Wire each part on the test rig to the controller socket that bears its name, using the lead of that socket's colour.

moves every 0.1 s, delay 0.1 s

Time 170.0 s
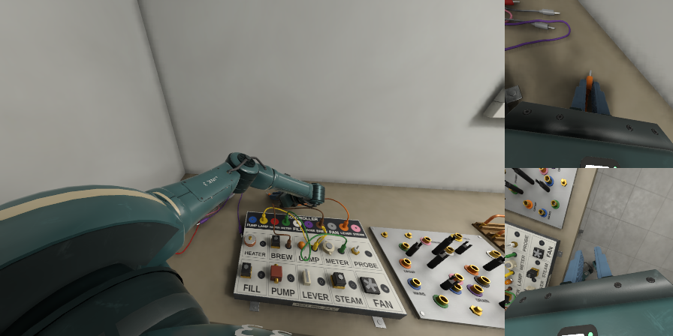C534 R594591253523597511543500410022e619528183 L520634388443559557571500571011e488565338 E540534

hold
L500498500
L500491500
L500484500
L500480500
L500481500
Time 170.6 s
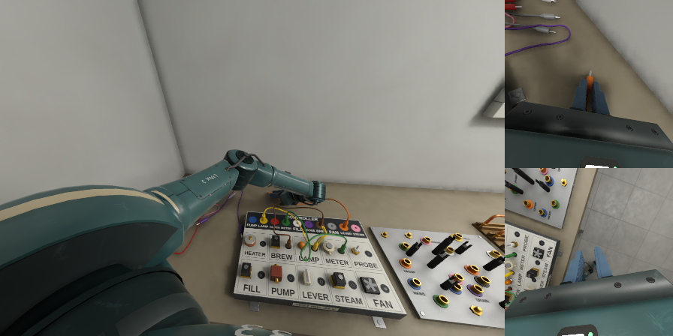C534 R594591253523597511543500410022e619528183 L520631388443559557571500571011e487562339 E540534

L500489500
hold
L499500500
hold
L500498499
L503492496497504502500
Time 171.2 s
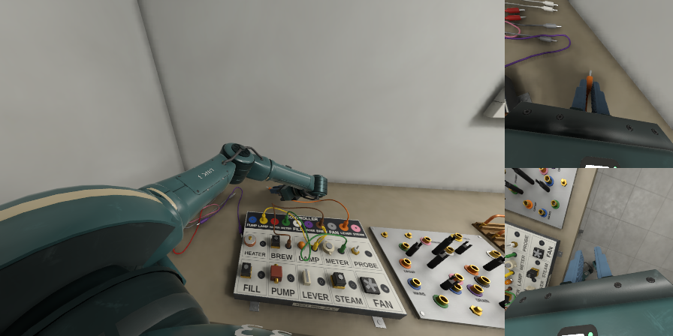C534 R594591253523597511543500410022e619528183 L520625388443559557571500571011e486559340 E540534

L508483491493509504500
L514469484488517507500
L518459477483524510500
L520456473481529513500
L521457470481532514500
